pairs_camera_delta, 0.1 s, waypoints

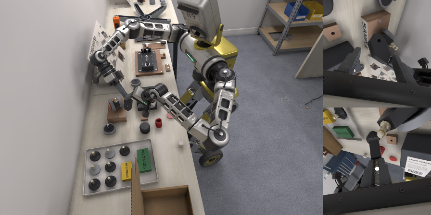R -184 -65 1020, 55 79 28, -4 -30 95, 9. L -137 -27 1002, -60 17 78, -74 -49 -46, 68. Base. Camera 893, -3 -65 -76

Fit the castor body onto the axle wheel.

R: position x=+7 y=-13 z=+7 rotation rx=-11.4 ry=-16.3 rz=-5.7 grip=-9 | L: position x=-4 y=-5 z=+7 rotation rx=+16.8 ry=+6.0 rz=-8.9 | base forward=-1 left=+0 turn_left=+0.0
